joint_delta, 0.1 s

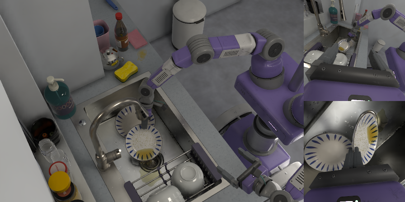R joints 6 67 -24 69 39 36 -16, 605 -262 128, 26 26 -93, 45 82 36, 5. L joints 16 30 -9 87 54 84 58, 497 182 478, 13 -94 -33, -99 -15 4, 94. Torso joints 175. Camera 956 456 1634, -25 -46 -85, -86 51 -2

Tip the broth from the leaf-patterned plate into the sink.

R442489449537481505574495 L500500500500500500500500
